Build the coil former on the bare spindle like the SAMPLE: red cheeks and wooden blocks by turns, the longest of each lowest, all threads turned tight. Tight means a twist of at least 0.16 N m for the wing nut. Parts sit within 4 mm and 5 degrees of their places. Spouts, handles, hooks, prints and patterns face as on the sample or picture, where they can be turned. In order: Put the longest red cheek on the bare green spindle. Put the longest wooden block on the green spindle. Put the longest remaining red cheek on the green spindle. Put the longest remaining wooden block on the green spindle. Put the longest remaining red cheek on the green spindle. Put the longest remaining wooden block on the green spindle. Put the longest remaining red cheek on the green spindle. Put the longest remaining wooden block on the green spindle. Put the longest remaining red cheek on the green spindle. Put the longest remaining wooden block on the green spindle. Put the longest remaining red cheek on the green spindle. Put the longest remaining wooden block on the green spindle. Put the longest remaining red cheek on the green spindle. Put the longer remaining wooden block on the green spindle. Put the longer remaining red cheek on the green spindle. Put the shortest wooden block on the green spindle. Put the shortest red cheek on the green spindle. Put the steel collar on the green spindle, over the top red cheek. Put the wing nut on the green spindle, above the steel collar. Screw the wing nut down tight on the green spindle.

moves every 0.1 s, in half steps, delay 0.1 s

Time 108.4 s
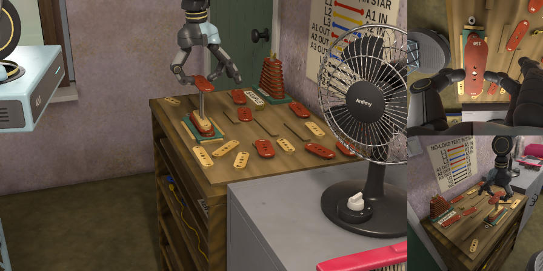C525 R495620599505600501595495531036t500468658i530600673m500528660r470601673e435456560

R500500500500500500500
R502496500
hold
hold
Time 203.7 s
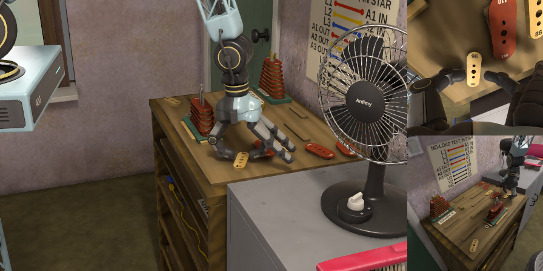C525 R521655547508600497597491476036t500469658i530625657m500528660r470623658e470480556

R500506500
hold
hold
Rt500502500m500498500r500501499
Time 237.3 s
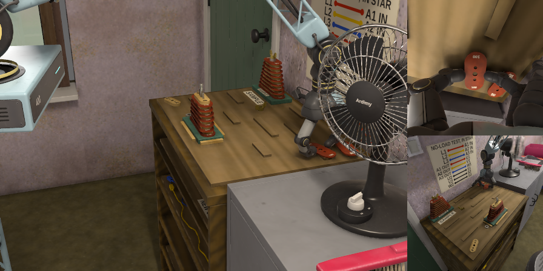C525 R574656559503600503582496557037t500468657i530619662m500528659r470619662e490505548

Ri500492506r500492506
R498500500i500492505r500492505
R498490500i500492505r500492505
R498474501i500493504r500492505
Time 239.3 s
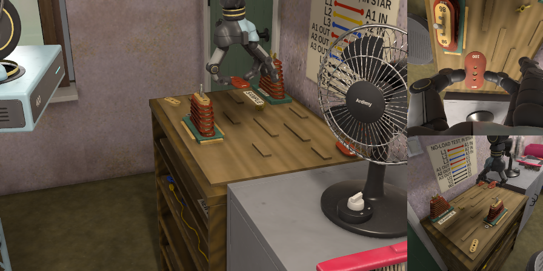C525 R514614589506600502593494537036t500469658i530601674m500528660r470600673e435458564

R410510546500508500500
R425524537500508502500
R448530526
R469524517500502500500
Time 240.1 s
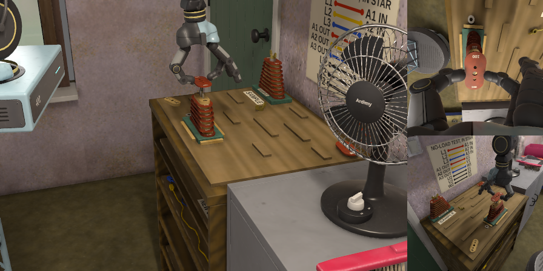C525 R495619599507600501595493531036t500469658i530601674m500528660r470600673e426457569

hold
R500500500500502502500
R502502500
R502506500502502500500
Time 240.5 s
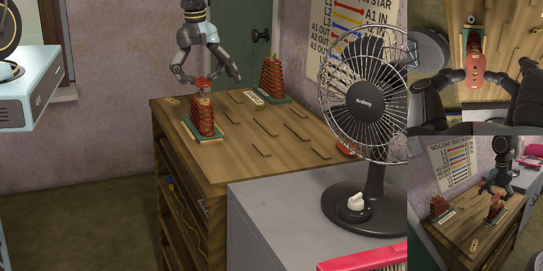C525 R495619599506600501595494530036t500469658i530601674m500528660r470600673e426458570

R500510498
R499512498
R498512500
R500512502
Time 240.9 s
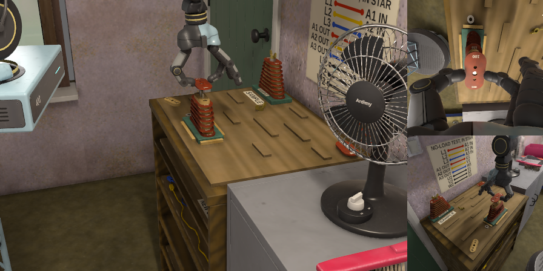C525 R495621599506600502595494529036t500469658i530601674m500528660r470600673e428458570

R500510500
R500510500
R500512498
R500512498
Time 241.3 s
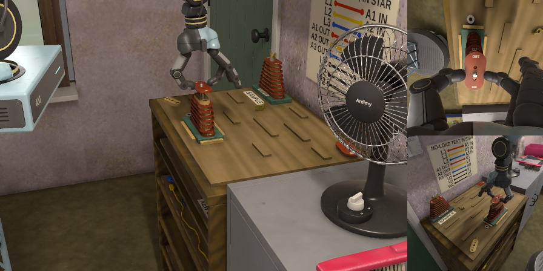C525 R495624599506600502595494529036t500469658i530601674m500528660r470600673e429459571

R500512498
R500510500
hold
hold
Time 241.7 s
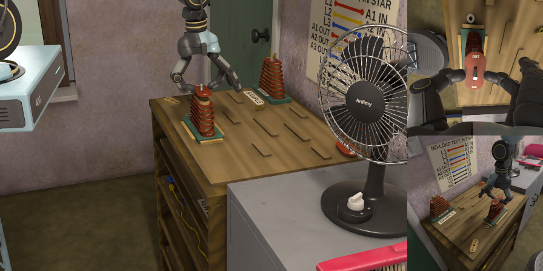C525 R495626599506600502595494529036t500469658i530601674m500528660r470600673e431461571

hold
R498508500
R500518500
R500520500
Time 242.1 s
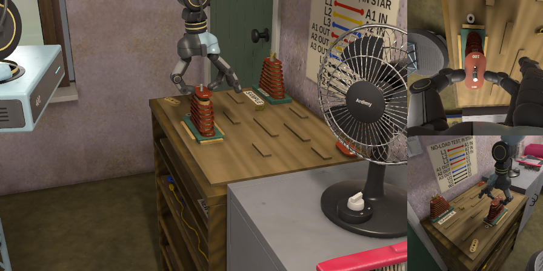C525 R495627599506600502595494529036t500469658i530601674m500528660r470600673e431461572

R500516500m500496499
Rt500501500m500499500
R500504498t500499500m500501500
hold
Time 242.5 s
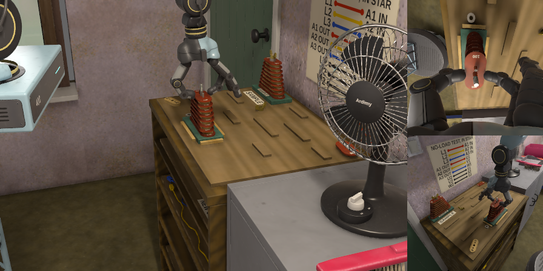C525 R495630599506600502595494529036t500469658i530601674m500528660r470600673e433463573

Rt500498500m500501500
R500500500t500498500m500502500
Rt500496500m500504500
Ri500512493m500505500r500512494
Ri500516490r500518489
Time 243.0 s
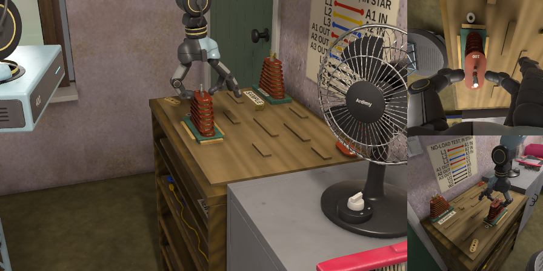C525 R495630599506600502595494529042t500466657i530601673m500531660r470600673e433463573

Ri500516489r500519488
Ri500513490r500513490
Ri500509493r500508494
Ri500506495r500503497
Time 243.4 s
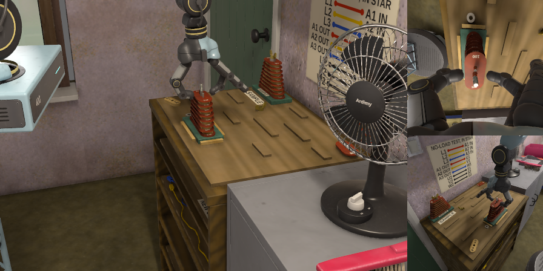C525 R495630599506600502595494529046t500464657i530621660m500534660r470620661e433463573

Ri500503497r500505496
hold
R500498500
R500488502
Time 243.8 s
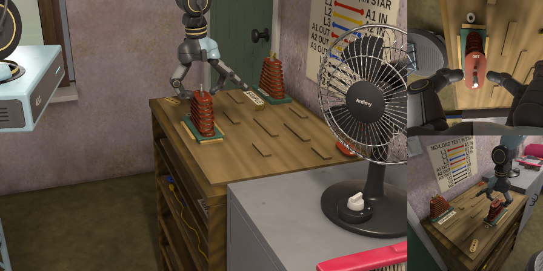C525 R495630599506600502595494529046t500464657i530624657m500534660r470624657e433463573

R497478505500498500500e479492503
R491468518500496500500e468488504
R483464537500492500500m500498500e464488505
R474472562498488500500t500504501m500495500e462494513
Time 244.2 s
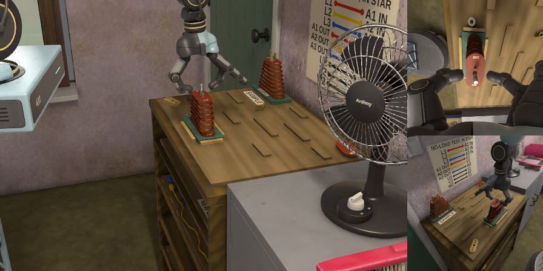C525 R494626602506600502595494531046t500464657i530624657m500534660r470625657e429462573

R465486582500486500500m500495500e465506526
R460510593500484498500t500503500e471520540
R458528593500482498500t500502499m500498499
R459544589500482498500t500504499i500497503m500494498r500497503
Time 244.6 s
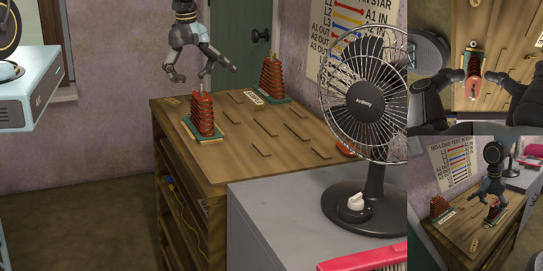C525 R487624618507600502591493541038t500467658i530624657m500529660r470625657e422462578

R464552586502484500500t500501500i500501500m500499500r500499500
R462556585502484500500t500503499i500497503m500495499r500498502
R465556584502484499500t500500501i500501499m500502501r500501499
R463556583502484499500r500504496
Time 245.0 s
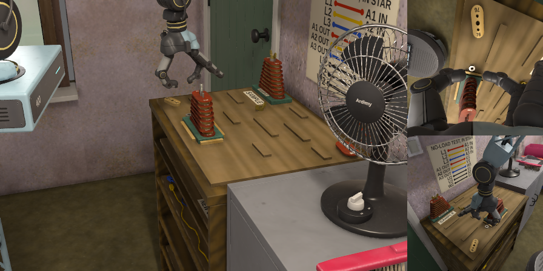C525 R478637638506600503585493553032t500470657i530623659m500525659r470622660e420474591

R465554582502486499500m500503501r500503497
R469550573502486499500r500503497
R473544559502488499500r500504496
R482532541502492499500
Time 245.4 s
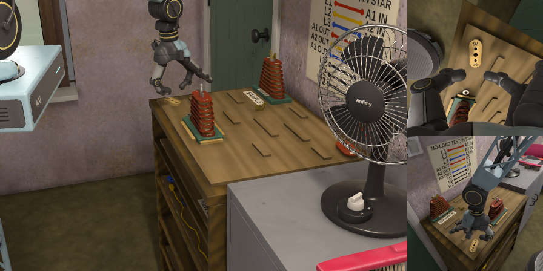C525 R472646652507600504580492560035t500469658i530624657m500528660r470622660e419483598

R489522526502496500500t500500499
R495510511502498500500
Rr500503497
hold
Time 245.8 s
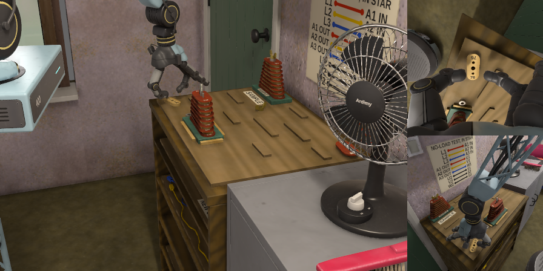C525 R470650657507600505578492562035t500469658i530624657m500528660r470622660e418488602

hold
Rr500505496
hold
R500504500r500503497
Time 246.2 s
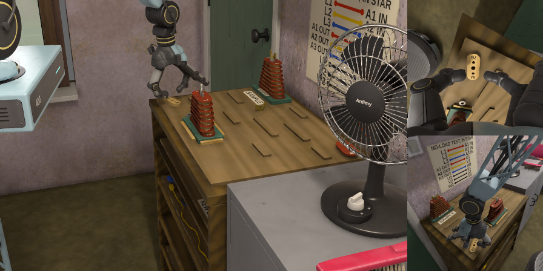C525 R470650656507600505578491562035t500469658i530624657m500528660r470623658e418487602

R500512500e494510509
R500520500e497516512
R498526500e503520511
R500524500e506516508
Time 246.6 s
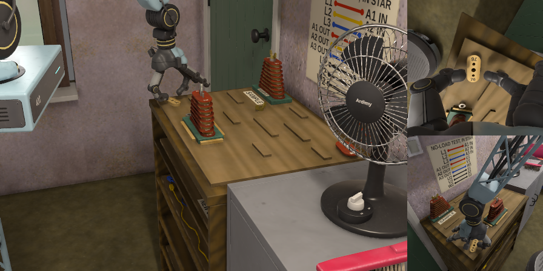C525 R470653657507600505578492562035t500469657i530624657m500528660r470625657e418489603

R500520500e504514507
R498510500e503506503
hold
hold
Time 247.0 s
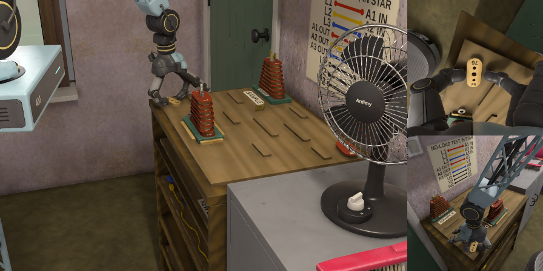C525 R469657657507600505578492562035t500469657i530624657m500528660r470625657e419492605

hold
Rt500503500m500497500
Rt500507500m500493500
Rt500510500m500490500
Rt500499500m500499499
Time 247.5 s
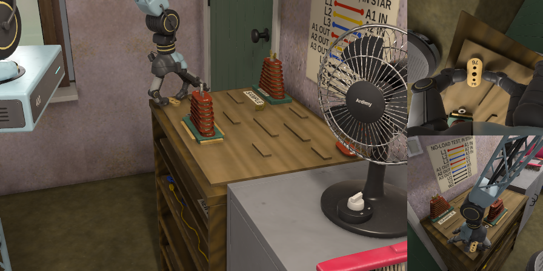C525 R470657657507600505578491562025t500475658i530624657m500523660r470625657e419492605

Rt500500499i500496504m500497498r500495504
Rt500501498i500493506r500493506
Rt500503499i500493506m500496499r500493506
R500500500i500492506r500492506
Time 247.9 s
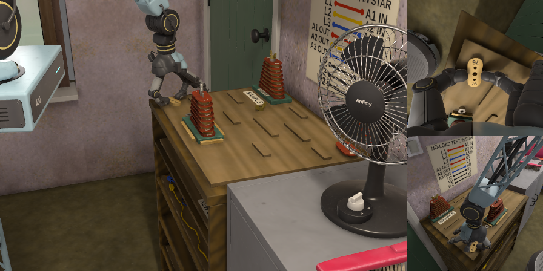C525 R470657657507600505578491562024t500474657i530620661m500521659r470620661e419492605

Ri500492506m500496499r500492506
Rt500503500i500492506r500492506
Ri500492505r500492505
R500494500i500494504r500492505
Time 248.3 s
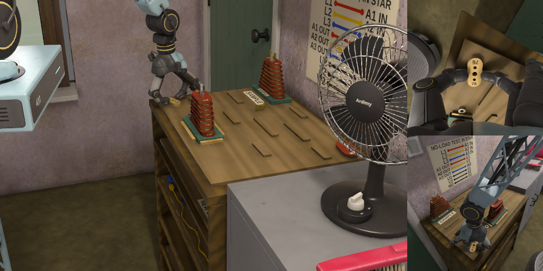C525 R470656657507600505578491562024t500475657i530611668m500521659r470611668e419492605

R500482500i500495503m500495498r500494504
R504460491t500503499i500495503r500494503
R510434478500504500500
R518416461500508500500
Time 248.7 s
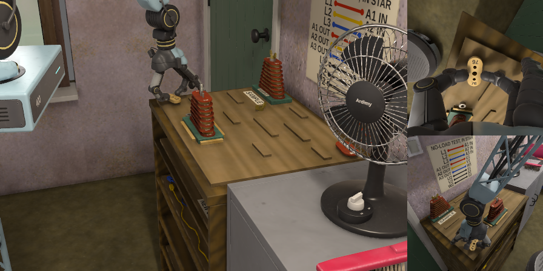C525 R470649655507600506578491561023t500475658i530604672m500521660r470601673e418486601

R524412444500510500500
R530414429498512500500
R534418422498514500500
R535422418498516500500
